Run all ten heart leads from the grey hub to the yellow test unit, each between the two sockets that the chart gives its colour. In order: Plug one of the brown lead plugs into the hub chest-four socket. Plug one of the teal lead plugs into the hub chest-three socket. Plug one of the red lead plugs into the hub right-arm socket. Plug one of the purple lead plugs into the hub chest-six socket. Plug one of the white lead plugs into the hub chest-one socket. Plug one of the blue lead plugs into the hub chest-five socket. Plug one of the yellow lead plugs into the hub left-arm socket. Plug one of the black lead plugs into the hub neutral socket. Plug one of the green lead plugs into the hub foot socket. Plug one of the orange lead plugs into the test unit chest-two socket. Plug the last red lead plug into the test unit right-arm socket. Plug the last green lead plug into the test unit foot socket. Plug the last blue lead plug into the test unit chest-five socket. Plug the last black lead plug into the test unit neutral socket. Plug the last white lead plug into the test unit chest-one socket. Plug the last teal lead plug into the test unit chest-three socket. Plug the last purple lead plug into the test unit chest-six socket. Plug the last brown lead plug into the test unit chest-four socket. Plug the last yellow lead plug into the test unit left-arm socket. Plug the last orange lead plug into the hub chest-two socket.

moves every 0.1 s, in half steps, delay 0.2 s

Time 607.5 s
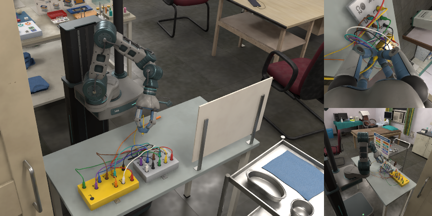C537 R490782581486583445435451442004t500485656i508500655m500509655r485500656e445691630

R413490403533500498500
R417496397532498494500i471500477m500470477
R422502393529498491500
R429508388528498489500e496528422
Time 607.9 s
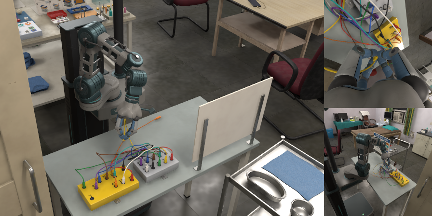C537 R470779564483593469436465432004t500485656i508500655m500509655r485500656e434691627

R434516384525498486500t500519488i473500480m500473480r531500479
R438524383522498485500t500521487i470500477m500470477r533500476
R448536383518498485500
R458548385514498486500i471500478
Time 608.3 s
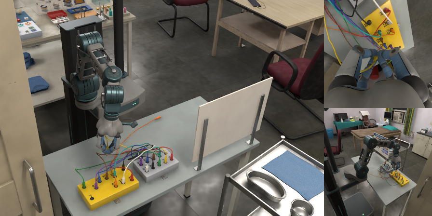C537 R455780541491599489435486425004t500485656i508500655m500509655r485500656e433696611

R466566395507498491500
R478578410
R493576438
R502562467498502501500
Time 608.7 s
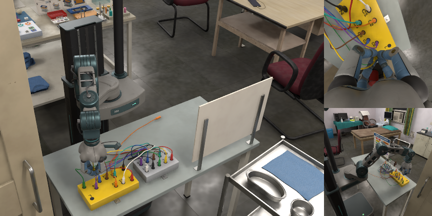C537 R445790518500600501436500423005t500485656i509500655m500509655r485500656e432710587

R506536487
R507516495
Rt500516491i477500484m500476484r527500483
Rt500514492i479500486m500479486r524500485
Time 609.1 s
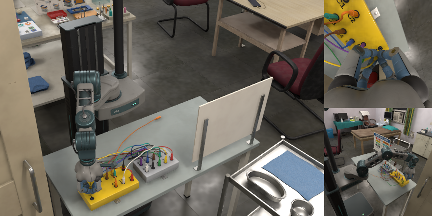C537 R443803509500600501435501424005t500485656i509500655m500509655r485500656e433720578

hold
hold
hold
hold
hold
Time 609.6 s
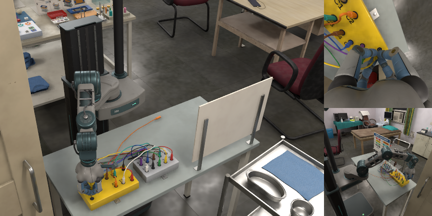C537 R444803509500600500435500424005t500485656i509500655m500509655r484500656e433720578

hold
R501508497t500516491i477500484m500476484r526499483
R500516496t500517490i475500482m500475482r528499481
R500520496500498500500m500474482
R499516498
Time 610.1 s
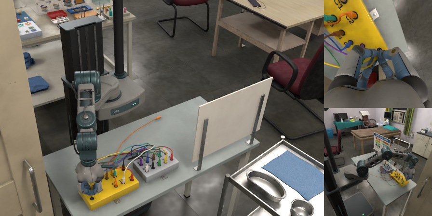C537 R444804509500600500435500424005t500485656i509500655m500509656r484500656e433720578

R500510494
R502508489
R503508486t500520488i471500478m500471478r532499477
R504510488t500522486i468500474m500467474r535499474
